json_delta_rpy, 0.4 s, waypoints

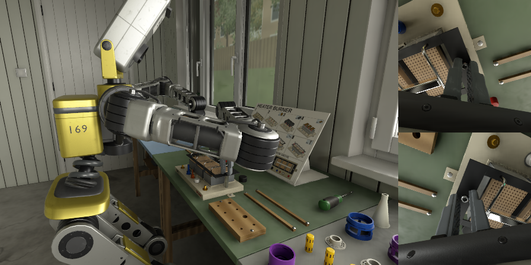R 374 -129 82, 2 -1 -100, -59 81 -2, 15. L 366 115 82, -1 -1 -100, 54 84 -1, 9. Base. Camera -6 -779 398, 38 89 -23, 92 -39 -1

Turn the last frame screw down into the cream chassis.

{"right": {"position": {"x": -0.2, "y": 0.1, "z": -0.1}, "rotation": {"roll": -1.1, "pitch": 0.8, "yaw": 55.8}}, "left": {"position": {"x": -0.2, "y": 0.1, "z": 0.1}, "rotation": {"roll": -0.1, "pitch": -0.3, "yaw": -23.6}, "grip": 0.00}}
